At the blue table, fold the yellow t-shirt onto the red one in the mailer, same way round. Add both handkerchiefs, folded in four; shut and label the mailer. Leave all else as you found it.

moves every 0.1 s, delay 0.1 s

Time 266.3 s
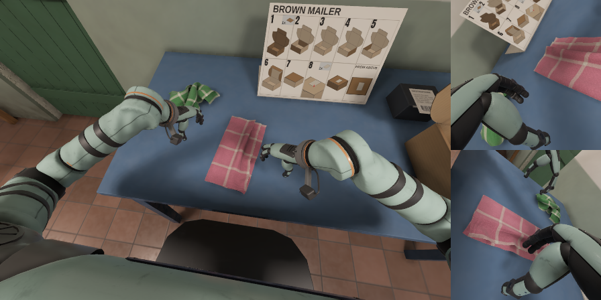C561 R533623304500600500430499571059t513503605i518575606m503575605e611600254 L473622335500600500443500418060t513497604i518424605m503425605e398600282 E509554

R483497493499492508500e498502500
R478496490498490512500e497503499 L500499499
R472493488498489516500e496505498
R468489486498488519500e495506499
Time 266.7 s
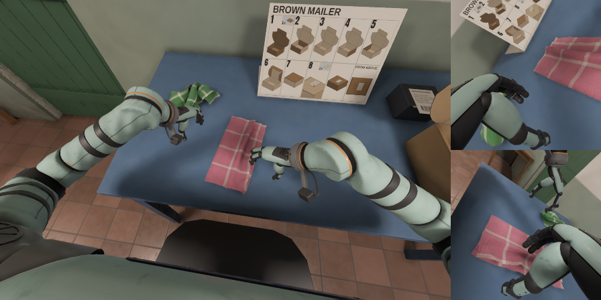C561 R523622301485599497422490561059t513503605i518575606m503575605e610602254 L473622335500600500443500418060t513497604i518424605m503425605e398600281 E509554

R466484485498489523500e495506498
R464477486497491528500e494507497
R465470488496493532500e493508497
R468464492496497534500e492509497
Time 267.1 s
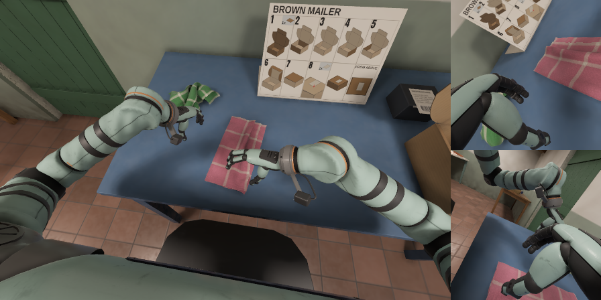C561 R507614295451586489422462550059t513503605i518575606m503575605e608604253 L473622335500600500443500418060t513497604i518424605m503425605e398600281 E509554

R473459500494502536500e491510496
R481457509491507538500e490509496
R490459520488514538500e490510495
R500464532486521535500e489511496
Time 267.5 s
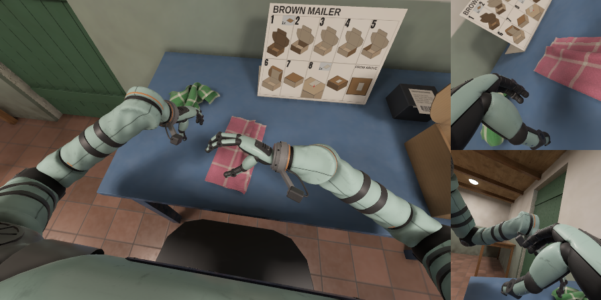C561 R495595297413546486455433559059t513503605i518575606m503575605e604608252 L473622335500600500443500418060t513497604i518424605m503425605e398600282 E509554

R509468543487526531500e487511498
R519469552492532526500e485509502
R527474555492537518500e483508505
R532488553488539510500e483508507
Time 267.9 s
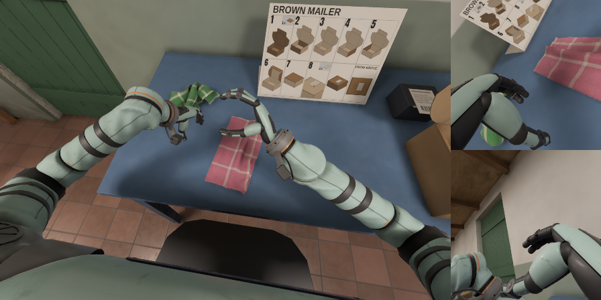C561 R501580319403505522514436576059t513503605i518575606m503575605e600611252 L473622335500600500443500418060t513497604i518424605m503425605e398600282 E509554

R533505548483537503500
R531520540478533496500
R527531529474529490500
R521539516471523485500e482504508
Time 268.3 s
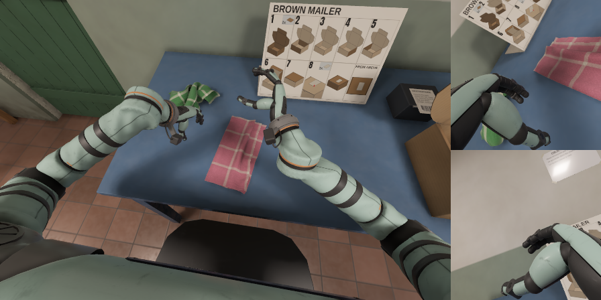C561 R516585340426518565554458573059t513503605i518575606m503575605e593613256 L473622335500600500443500418060t513497604i518424605m503425605e398600281 E509554

R516542504469516480500e484502509
R512541494469509477500e485502509
R508537486470502477500e486502508
R506531481472497476500e486501508
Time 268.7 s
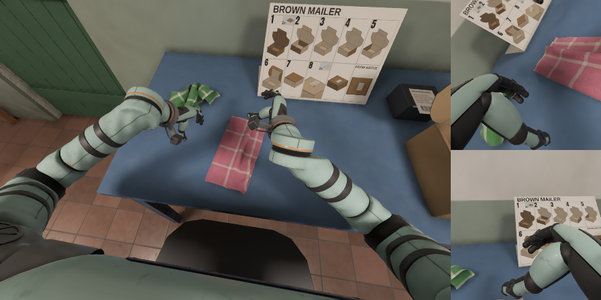C561 R523605341452566558559474577059t513503605i518575606m503575605e587615259 L473622335500600500443500418060t513497604i518424605m503425605e398600281 E509554

R505525478475493476500e487501507
R504520477478491478500e488501506
R504514478480489480500e489500506
R504509480483488482500e491500506
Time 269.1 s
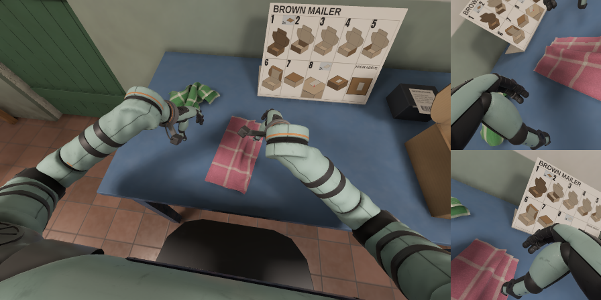C561 R525618330476594525542487590059t513503605i518575606m503575605e581615261 L473622335500600500443500418060t513497604i518424605m503425605e398600281 E509554

R504505483487488485500
R504503487490489487500
R503501490492491490500
R502500493495494493500
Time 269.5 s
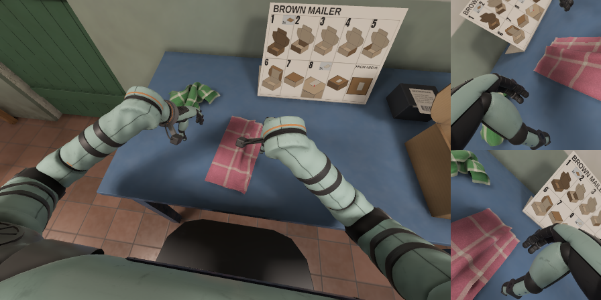C561 R527620323495600504524497597059t513503605i518575606m503575605e578615263 L473622335500600500443500418060t513497604i518424605m503425605e398600281 E509554

R501499496497496496500e500498503
hold
R501499499
hold
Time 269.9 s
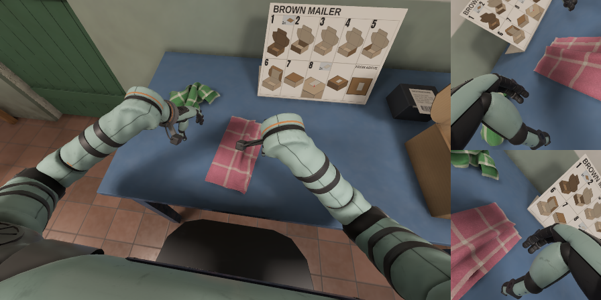C561 R528621322500600500518500598059t513503605i518575606m503575605e577615264 L473622335500600500443500418060t513497604i518424605m503425605e398600281 E509554

hold
R500501501t500497500i500503500m500503500 L506501500500502500500t500497500i500503500m500502500
R499504505t500495500i500505500m500505500 L513503502500505500500t500496500i500502500m500501500
R498507509 L520505505500507500500t500487500i500508500m500504500
R498508511 L524508506500509500500t500497500i500504500
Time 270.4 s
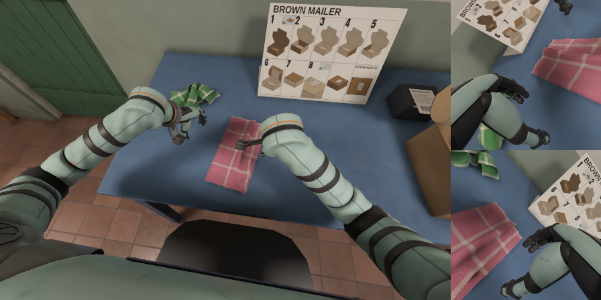C561 R528622323500600500519500598064t513500605i518578606m503578605e578615265 L476623336500600500440500420057t513495604i518426605m503426605e400601283 E509554

R498509511 L525508506500511500500t500490500i500507500m500504500
R497509511 L526508506500511500500t500503500i500499500m500501500
R497508511 L526508506500510500500i500499500
R497509511 L525508505501510500500e522505509
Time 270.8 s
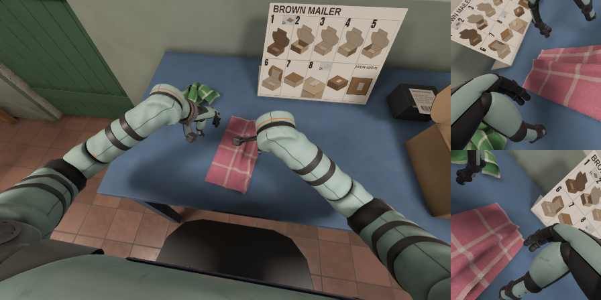C561 R526627329500600500519500598069t513498605i518580606m503580605e579612267 L487627339500600500428500431044t513487604i518432605m503430605e408602288 E509554

R497509511 L525508505501510500500e522505509
R497509510501501501500 L525508506500510500500e521502510
R497510510 L523509506500511500500
R498512509 L520511505501510499500
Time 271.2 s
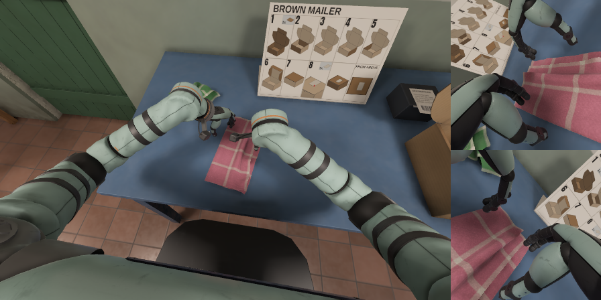C561 R525631334500600500519500598069t513498605i518580606m503580605e579610270 L498632342499600500418499443049t513492604i518430605m503429605e418604293 E509554

R499515506 L514514503500506499500
R499516502e504497502 L508515501
R499514500 L504513499
R500510499 L501510499501500500500
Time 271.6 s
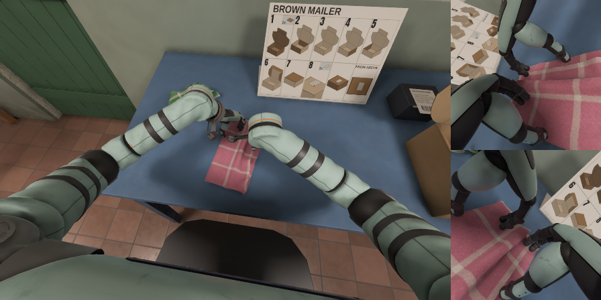C561 R524639337500600500519500598069t513498605i518580606m503580605e579609271 L505638343500600499413499451049t513492604i518430605m503429605e423605294 E509554

L500505499
R500500499
L500499499
hold
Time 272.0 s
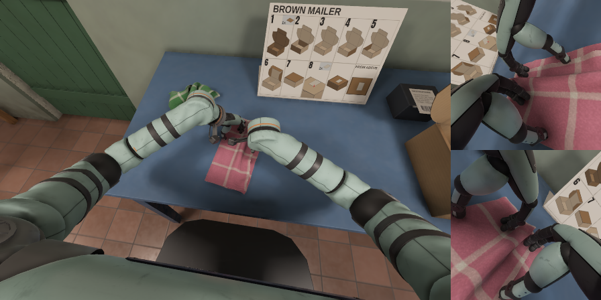C561 R524642337500600500519500598069t513498605i518580606m503580605e580609271 L505642344500600500413500451049t513492604i518430605m503429605e424606293 E509554

hold
R500499499 L500499499
Rm501501500 L500500499
R500500499
L500500499m500500501
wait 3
L500501499
R501500499
R503500499
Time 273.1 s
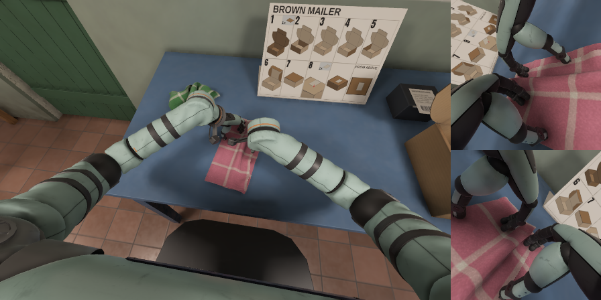C561 R524642337500600501519499598070t512498605i518580606m504581605e580609271 L505642344500600501413500451050t513492604i518430605m503429605e424606293 E509554

R504500498
R504501498t500500499m499500500
R505501498
R505500497
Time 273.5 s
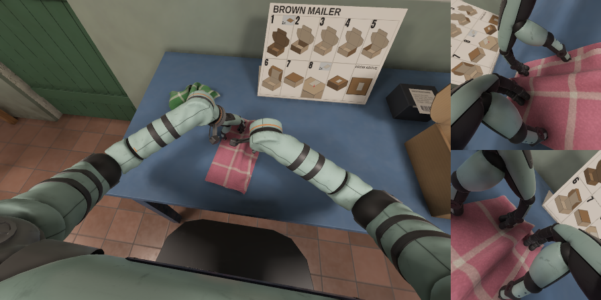C561 R525642337500600501519499598070t513498604i518580606m504581605e581609271 L505642344500600501413500451050t513492604i518430605m503429605e424606293 E509554

R505500497
R506500498
R505501498t500500501m499499501
R504500499m498499501
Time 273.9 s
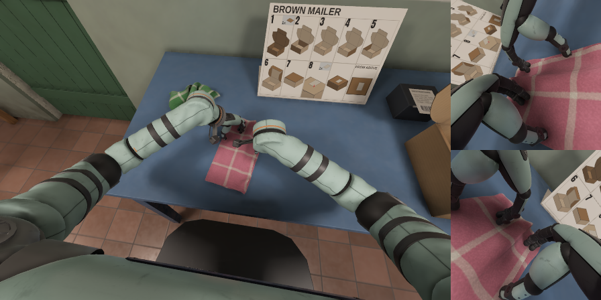C561 R527642336500600501519499598070t513498604i518580606m504581605e583610269 L505642344500600501413500451050t513492604i518430605m503429605e424606293 E509554

R503500499
hold
Rt499500500
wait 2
R502495499t499504500i500496500m500495500 L500496499t500505500i500496500m501496500
R501490499 L499490499t500506500m501495500
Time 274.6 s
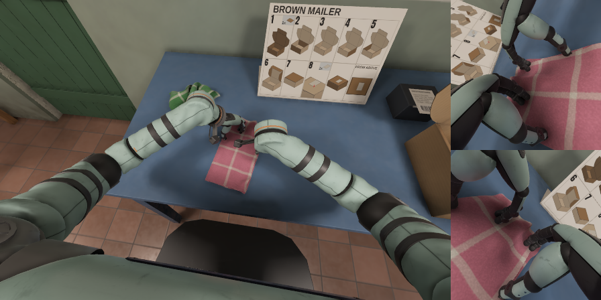C561 R528642336500600501519499598070t513498605i518580606m504581605e584610269 L505642344500600501413500451050t513492604i518430605m503429605e424606293 E509554

R499487497500499501500i500496500 L499486497499497500500t500504500m500496500
R496487494500497502500t500503500i500497500m500497500 L498487493498494499500t500501500
R493491491500496503500t500504500i500497500 L498491489497491497500m499500500
R491495489500495505500t501516500i500490500m500494500 L497496487497488497500
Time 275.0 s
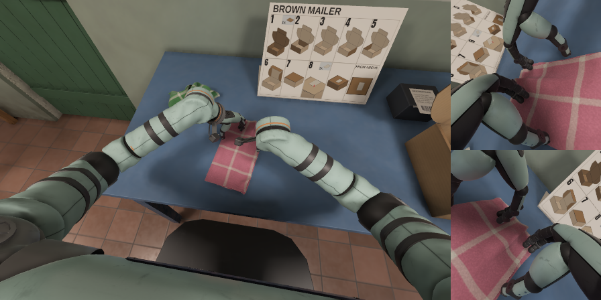C561 R527637335498600500517500599061t513502605i518576606m503576605e583610268 L504638342501600499415500447058t512496604i518426605m504425605e423605293 E509554

R491498488500495505500t500499500i500501500m500499500 L497498487496487497500
R491499488500494505500t500497500i500502500m500501500 L497498486496486497500
R491499489500494505500 L496498486496486497500
R492499488500495505500 L497499486496487497500
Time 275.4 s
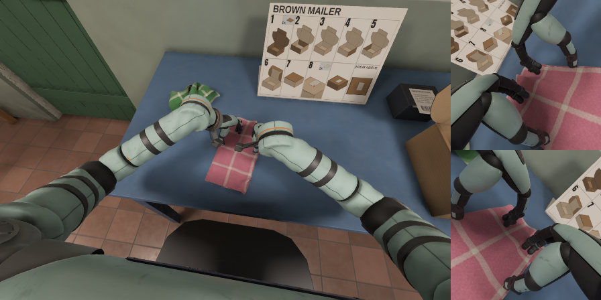C561 R523637330491600500509501600054t513507605i518573606m503573605e585610266 L503637337506600494427500431058t513496604i518426605m503425605e421609288 E509554

R492500488500496504500 L497500486497490497500
R493502488500497503500e504500497 L496502487498493498500
R495503490500498502500 L496503489499496499500
R497503492 L498503492
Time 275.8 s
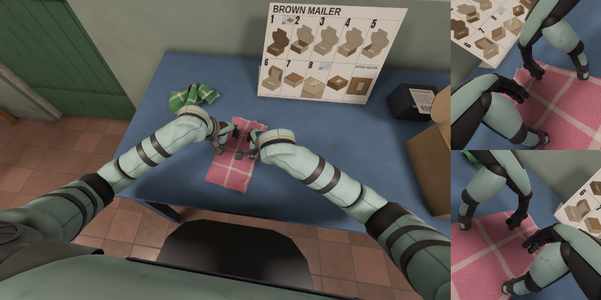C561 R519637325485599500502501600058t513504605i518574606m503575605e587611264 L502637331512599490439500421058t513496604i518426605m503425605e420613282 E509554

L499502495
R500500498
R500499499
hold
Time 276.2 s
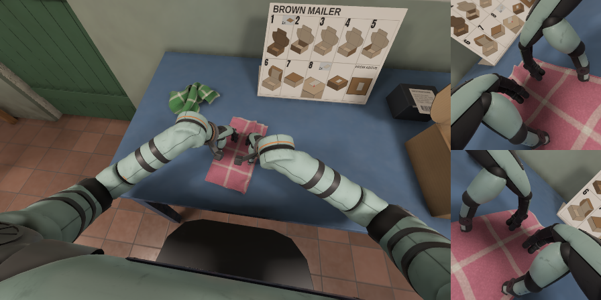C561 R518639323484599499502501600058t513504605i518574606m503575605e588612263 L501639329512599490440500420058t513496604i518426605m503425605e419614280 E509554

hold
R499501499 L500501499500501501500
R499503499500499499500 L499503500501502502500
R499504499 L499504500502503502500
R499505499 L499504500502503502500
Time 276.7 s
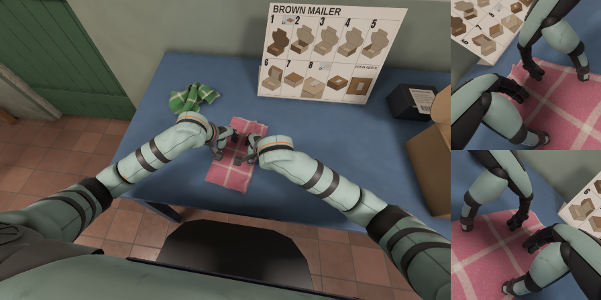C561 R518639323485599499501501600058t513504605i518574606m503575605e587612263 L501640329511599491439499421058t512496604i518426605m503425605e419614280 E509554

R498505498500499499500 L499505500501503502500
R498504498 L499504499501503501500
L499502499
hold
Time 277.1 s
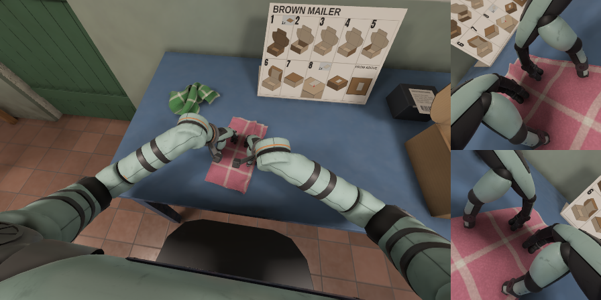C561 R517642323486599499500501600058t513504605i518574606m503575605e587612263 L500642330508599493435500424058t513496604i518426605m503425605e418613281 E509554

hold
Rm501499501
L500502499m500501501
Rm501499501
L500502499499500501500
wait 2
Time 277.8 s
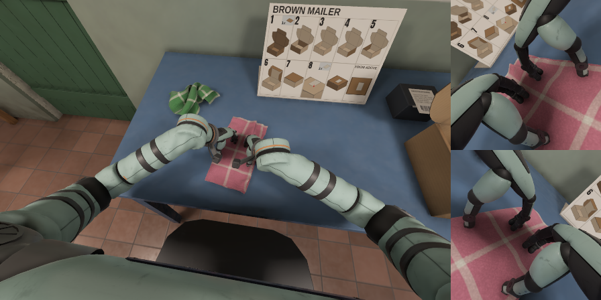C561 R517642324486599500500500600058t513504605i518574606m504575605e587612263 L500642330508599494435500424058t512496604i518426605m503425605e418614281 E509554

Rm500499501 Lt500494500i500505500m500505501
hold
Li500505500
Lt500495500i500505500m500505500
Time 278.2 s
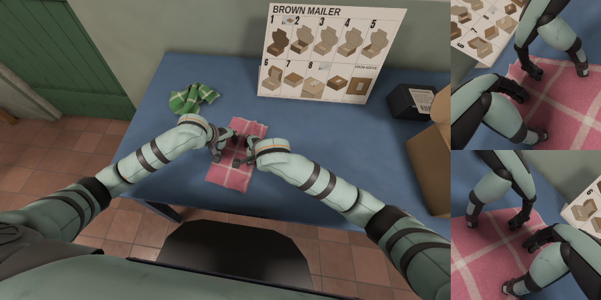C561 R517642324486599500500500600058t513504605i518574606m504575605e587612263 L500642330508599494435500424051t513492604i518430605m503427605e418613281 E509554

L499503498t500495500i500505500
Li500505500m500505500
Lt500496500i500505500m500505501
Lt500496500i500505500
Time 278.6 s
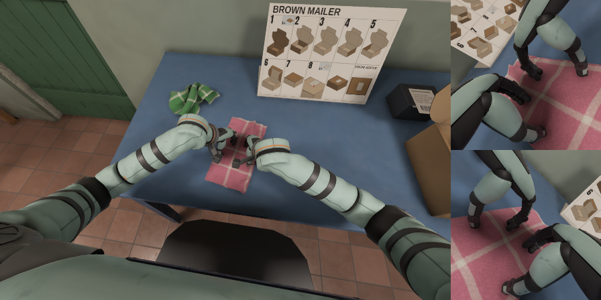C561 R517642324486599500500500600058t513504605i518574606m504575605e587612263 L500642330508599494435500424043t513488604i517435605m503429604e418614281 E509554

Rm500498502 Lt500496500i500505500m500504501
Lt500496500i500505500m500504501
L499502499t500496500i500505500m500504501
Rm500499501 Lt500496500i500505500m500504501
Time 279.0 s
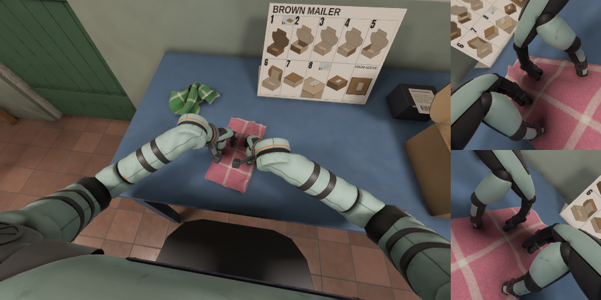C561 R517641324486599500500500600058t513504605i518574606m504574606e587612263 L500642330508599494435500424035t513485604i517441605m504432605e418613281 E509554

R500502499 Lt500496500i500505500m500504501
R500501499 Lt500496500i500505500m500505500
R500502499499500500500m500499500 Lt500496500i500505500m499500500
Lt500496500i500505500
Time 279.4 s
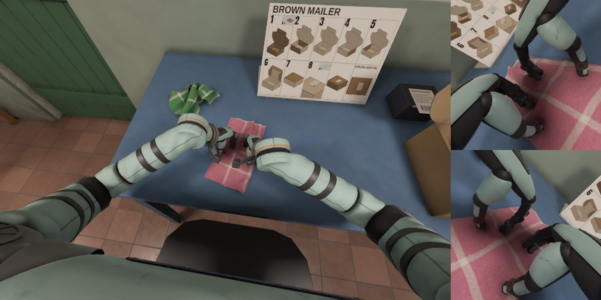C561 R517641324486599500500500600058t513504605i518574606m504574606e587612263 L500642330508599494435500424027t513481605i517447605m504434605e418613281 E509554

R500501499 Lt500495500i500506500
Rm499499500 L500503499t500495500i500506500m500499501
Lt500495500i500508499
R500502499 L499502499t500495500i500502499
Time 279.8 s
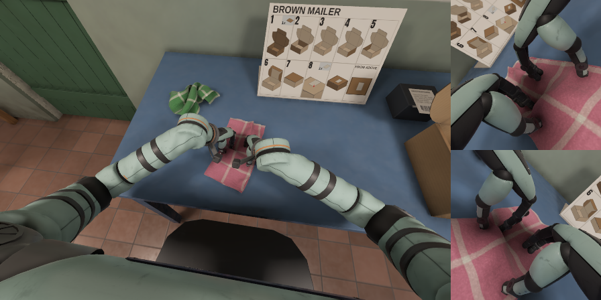C561 R517641324486599500500500600058t513504605i518574606m504574605e587612263 L501642330508599493435500424022t513477605i518450607m504434605e418613281 E509554

Lt500495500
Lt500494500
Rm499500501 Lt500494500
L500503499t499494500
Lt499493499
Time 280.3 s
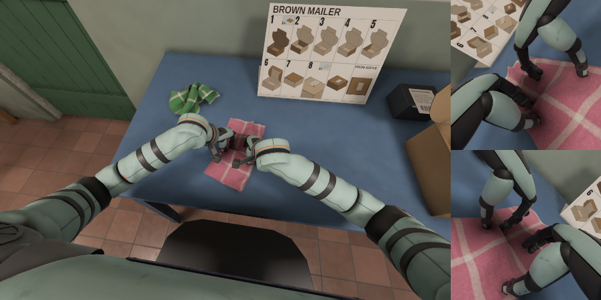C561 R517642324486599500500500600058t513504605i518574606m503575605e587612263 L500642330508599493435500424016t513471605i518451606m504433605e418613281 E509554

Lt499492499
L500502500t500493498i500505499m500502500
Lt501490496i500509497m500504500
Rm500499501 Lt502486494i499512496m500506500
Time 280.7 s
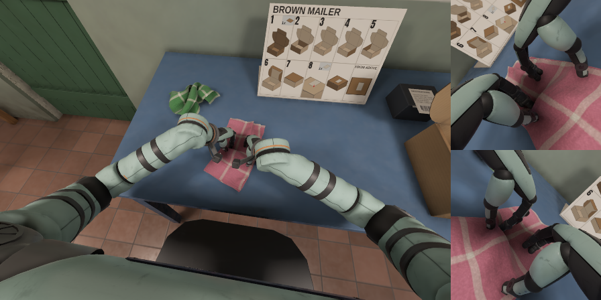C561 R517641324486599500500500600058t513504605i518574606m503575605e587612263 L500642330508599493435500424011t512466605i518451606m504433605e418613281 E509554

hold
L499502498
R500502499
L499503499
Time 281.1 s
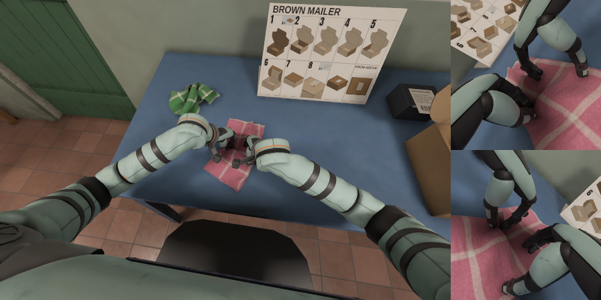C561 R517641324486599500500500600058t513504605i518574606m503574605e587612263 L500642330508599493435500424005t512463604i517453606m504437605e418613281 E509554

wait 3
L499502499
R500501499
Rm501500500
L499503499
R500502499
Rm499500500
L499502499
hold
L499503499
hold
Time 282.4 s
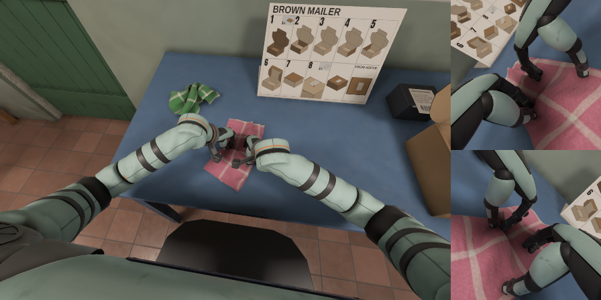C561 R517642323486599500500500600058t513504605i518574606m504575605e587613263 L500642330508599493435500424005t512463604i517453605m504438604e418613281 E509554

hold
R500502500m500500501 L499502499
hold
L499503499
Rm499500502
Rt500501499
hold
hold
R501502499m500501501
Rt500499500 L499502499
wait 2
L499503499
hold
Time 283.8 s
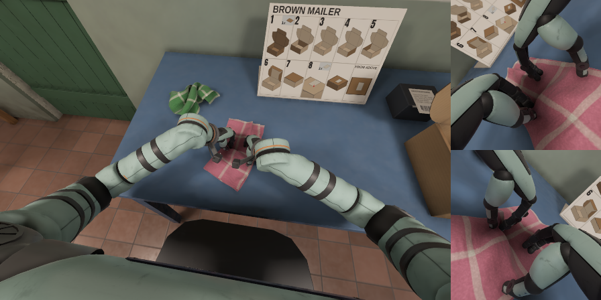C561 R517641324486599500500500600057t513504604i518574606m504574606e587612263 L500642330508599493435500424005t512463604i517453605m504438604e418613281 E509554

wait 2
Lt503483492i499514494m499504499
Rm499501500 L499502499t503480490i499516493m499505499
hold
R500501500
Rm499501501 Lt505480490i502517493
hold
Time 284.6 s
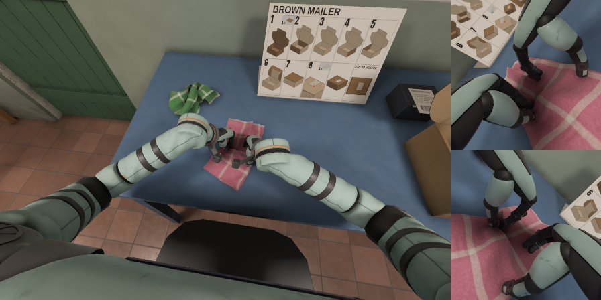C561 R517641324486599500500500600058t513504604i518574606m504575605e587612263 L500642330508599493435500424003t510463603i514453605m503442604e418613281 E509554

hold
R501502499m499502501 Lt504485493i494512495m500501500
Li493510495
Li495512494
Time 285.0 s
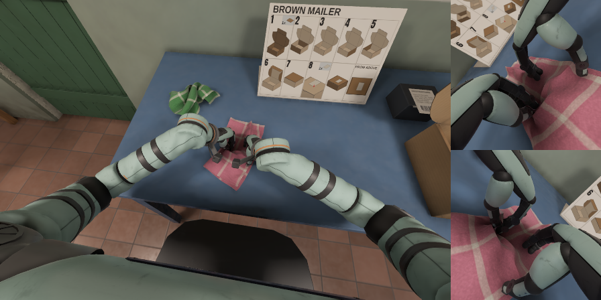C561 R517641324486599500500500600057t513504604i518574606m503574605e587612263 L500642330508599493435500424000t510457601i521457605m503442603e418613281 E509554

Lt508486493i500515493m500503500
hold
hold
hold
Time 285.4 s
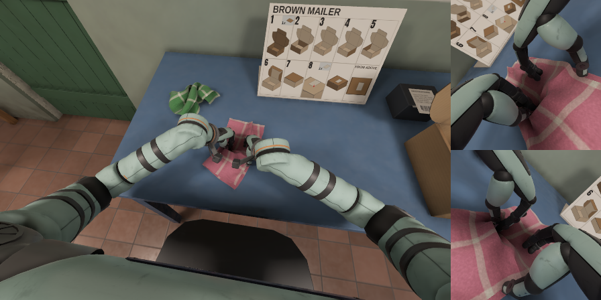C561 R517641324486599500500500600058t513504604i518574606m503574605e587612263 L500642330508599493435500424000t508456601i519457605m503442604e418613281 E509554

Rm499502501 Li496512494
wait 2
Rm499503501
Rt500501501m499502501 Lt506487494
R501501500497500500500 Lt505496498i497506497m500498500
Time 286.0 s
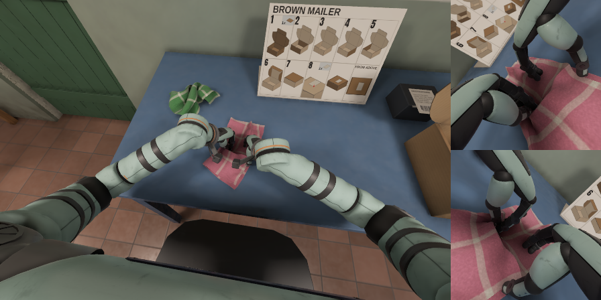C561 R517641324486599500500500600058t513504604i518574606m503574605e587612263 L500642330508599493435500424000t509456601i521458605m503442604e418613281 E509554

R501500500495500500500t500501500 Lt504520505i498487502m500489502
R501500501493499500500t500499500i500501500 Lt504539505i498469502m500481502
R501500501493499500500t500504500i500498500m500498500 Lt504542504i499469501m500480502
Rt500500499i500499500m501500500 Lt503540498i497466497m500481500
